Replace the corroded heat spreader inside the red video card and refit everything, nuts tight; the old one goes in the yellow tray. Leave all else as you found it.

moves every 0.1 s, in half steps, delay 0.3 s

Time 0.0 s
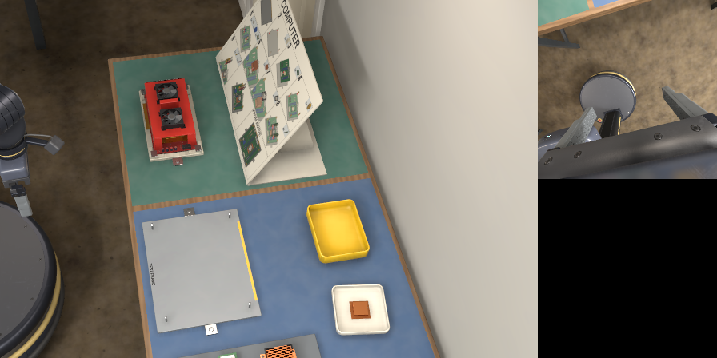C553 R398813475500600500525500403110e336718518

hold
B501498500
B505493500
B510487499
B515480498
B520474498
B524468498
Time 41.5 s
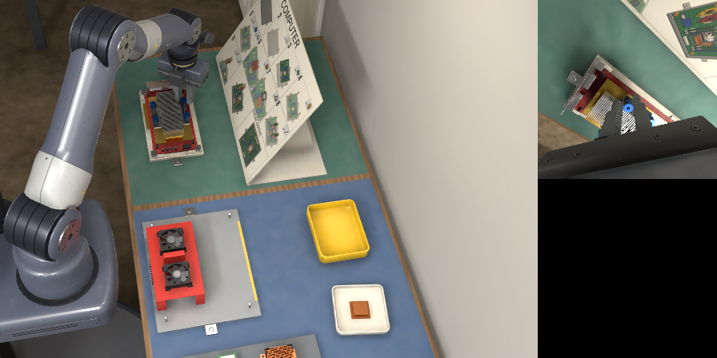C553 R470848571500600500588500452020e441741508

R496500501500390500500
R494500500502380501500
R494500498502382501497
R494500498500382500497
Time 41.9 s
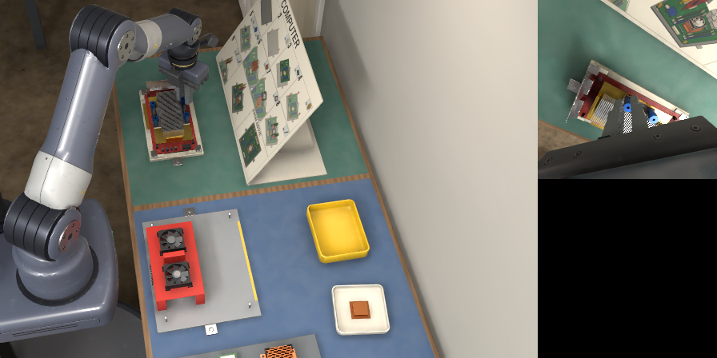C553 R470848571500600500591500458013e441741508

R495500496500380500497
R495500496502382501497
R495500495502382501497
R497500495500398500507
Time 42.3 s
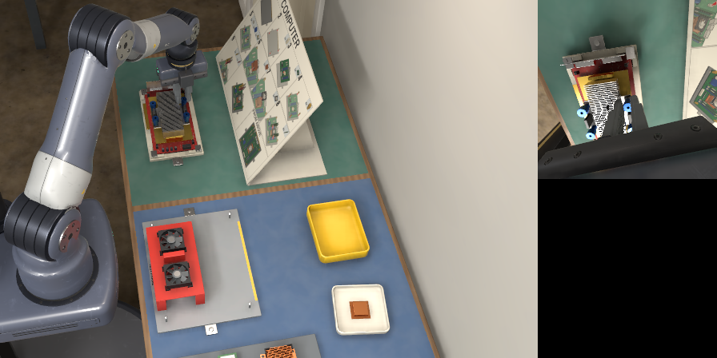C553 R469848571500600500589500545013e440741508

R499500498500482500500
R500500500500570500500
R502498501500610500500
R504498501500618500500
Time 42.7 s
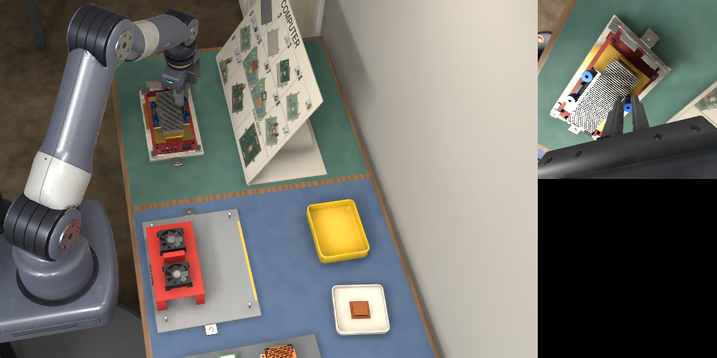C553 R469848570500600500535500594019e440740508

R504498501500618500500
R504498501500618500500
R504498499500620500500
R505498497500618500500
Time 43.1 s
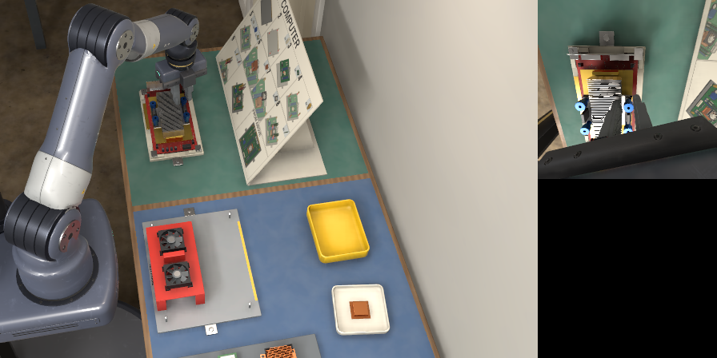C553 R469849571500600500592500540020e440740508

R505498495500618500500
R504498495500602500491
R501498498500518500500
R498498501500430500500
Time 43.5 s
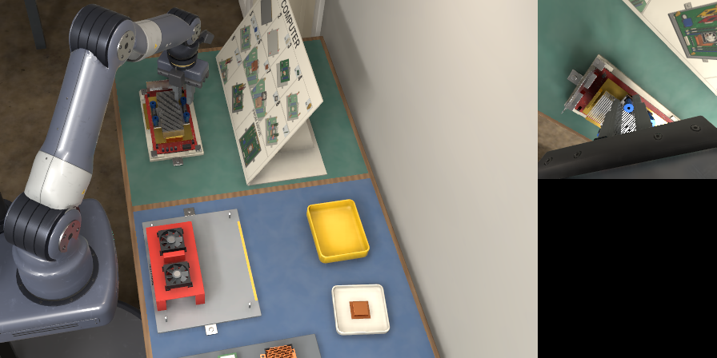C553 R470848571500600500588500452020e440741508

R496498501500390500495
R494498500502382501500
R494498498502380501500
R494498498500380500500
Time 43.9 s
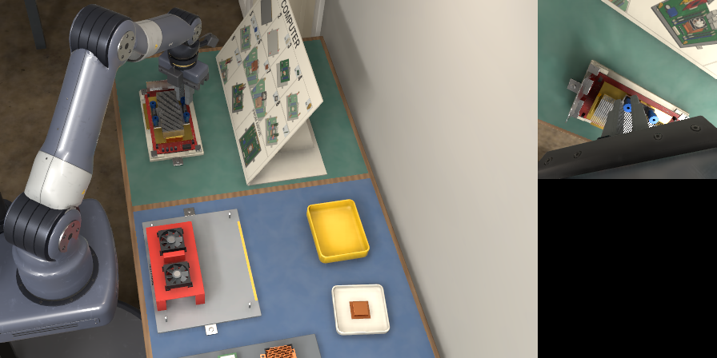C553 R470848571500600500591500458014e441741508

R495500496500382500500
R495500496502384501500
R495500495502382501500
R497500495500398500510
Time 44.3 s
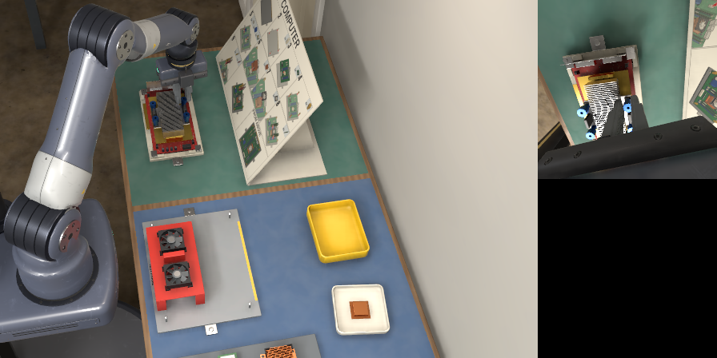C553 R469848571500600500589500545014e440741508

R499500498500480500506
R500498500500566500500
R502498501500604500500
R504498501500610500500
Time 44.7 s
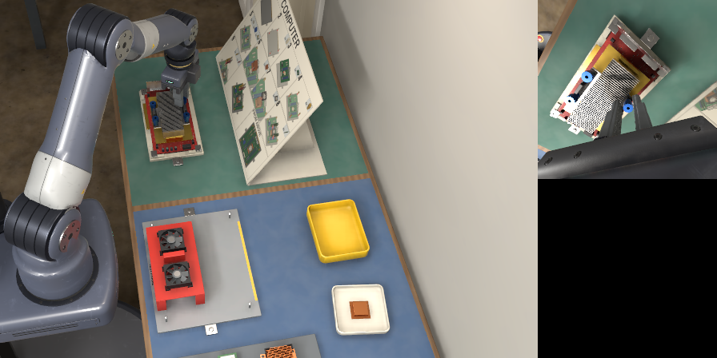C553 R469849570500600500535500594024e440740508

R504498501500610500500
R504498499500612500500
R504498499500612500500
R505498497500612500500
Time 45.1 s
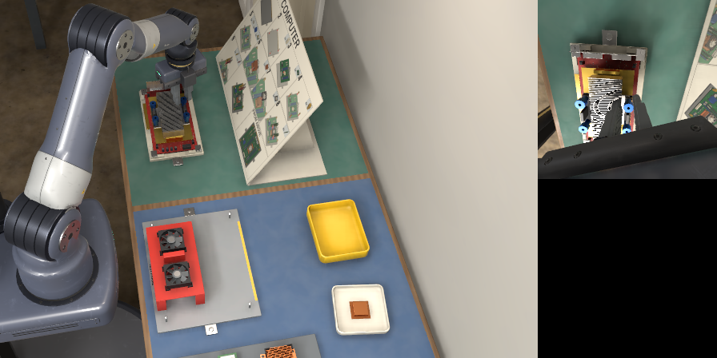C553 R469848571500600500590500544020e440740508

R505500497500612500500
R503500497500604500500
R501498496500564500500
hold
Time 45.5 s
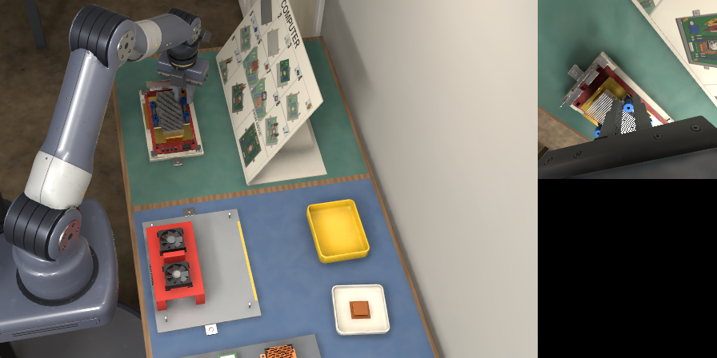C553 R470848571500600500592500461020e440741508

R501498498500504500500
hold
hold
R496498499501452498491
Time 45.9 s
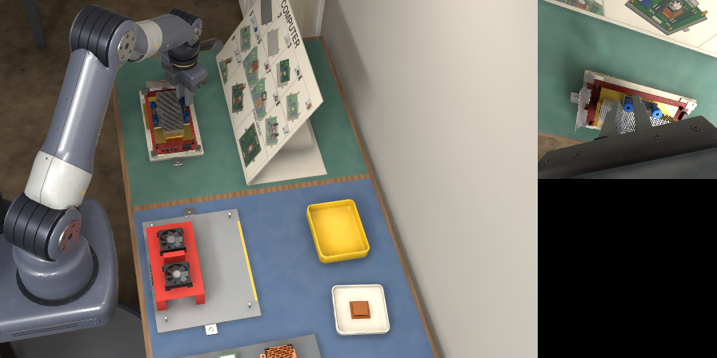C553 R471848571500600500570500429020e441741508

R496498501501404498500
R494498498500390500500
R494498498500388500500
R495498496500388500496
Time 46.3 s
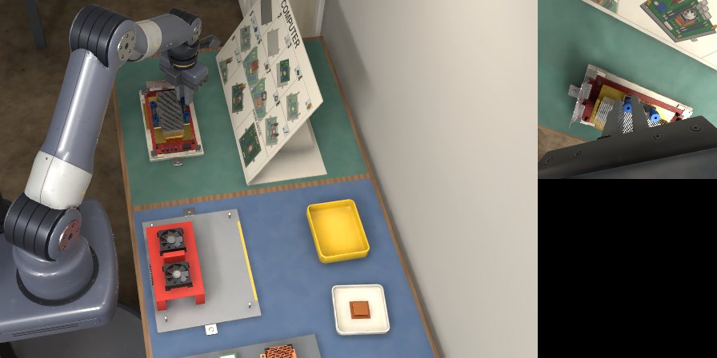C553 R470848571500600500585500448014e441741508

R495498496500388500500
R495498496500390500500
R495498495500388500500
R495498495500388500500
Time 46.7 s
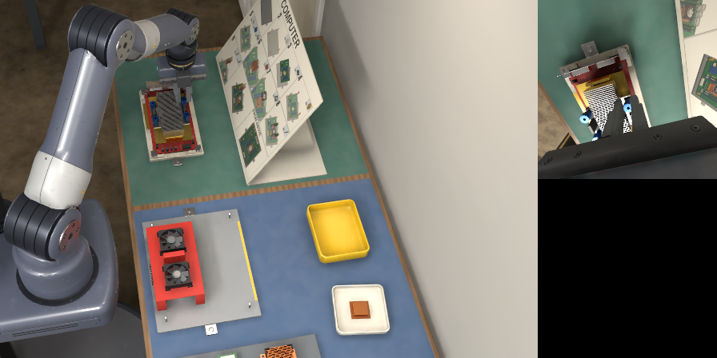C553 R469848571500600500595499530014e440740508

R497500495500404500510
R499500498500484500506
R502498501500572500500
R504498501500612500500
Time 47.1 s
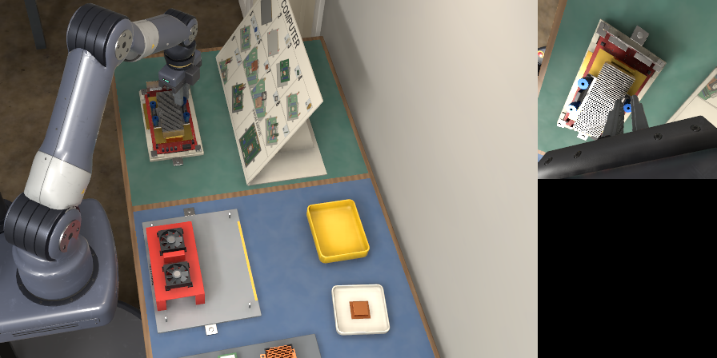C553 R469848570500600501542499591015e440740508

R504498501500616500500
R504498501500618500500
R504498499500618500500
R504498499500618500500
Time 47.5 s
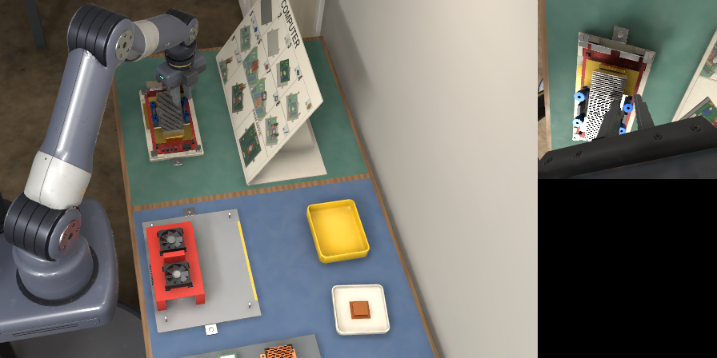C553 R469848571500600500581500559020e440740508

R505500497500618500500
R504500495502618501500
R504498495502602501491
R501498498500522500500
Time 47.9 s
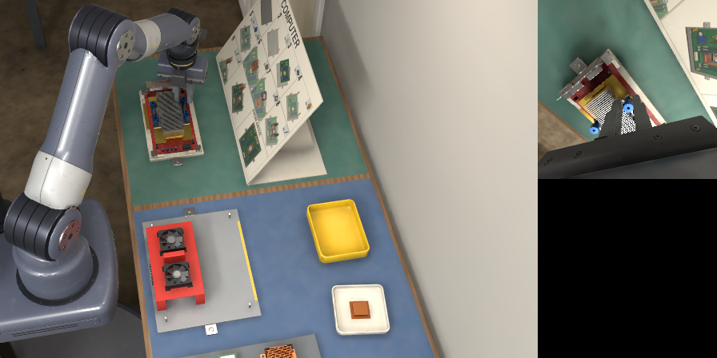C553 R470848571500600500596500474020e440741508

R496498501500436500500
R496498501500396500500
R494498500500390500500
R494498498500390500497
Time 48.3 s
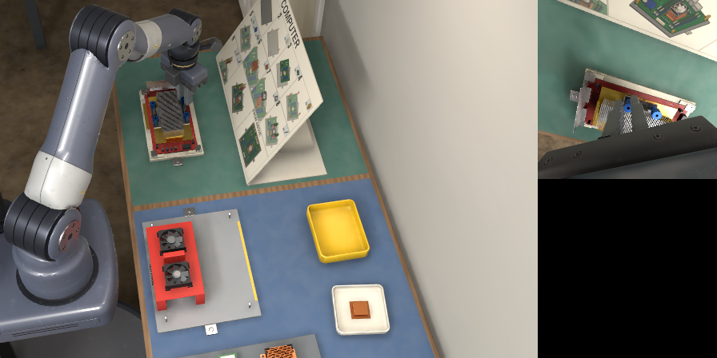C553 R470848571500600500579500438013e441741508

R494498498500390500497
R495498496500390500497
R495498496500390500497
R495498495500390500500
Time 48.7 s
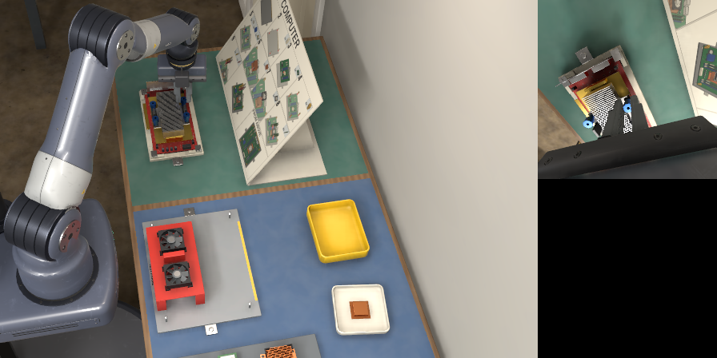C553 R470848571500600500599500516013e440741508

R497498495500398500500
R497498495500436500500
R499496498500476500500
hold
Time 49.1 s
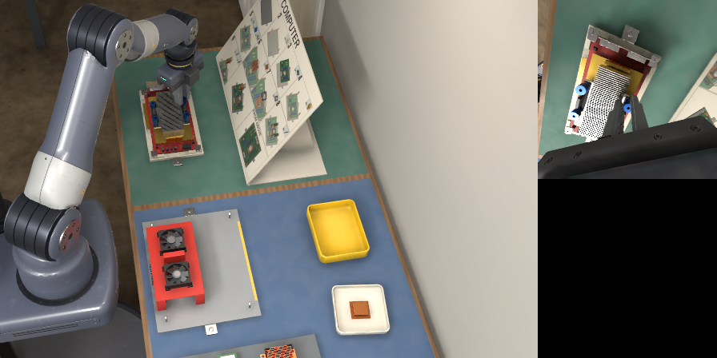C553 R469848570500600500555500584013e440740508

R499494498
R499490498
hold
R499488498
hold
R499490498500500500506
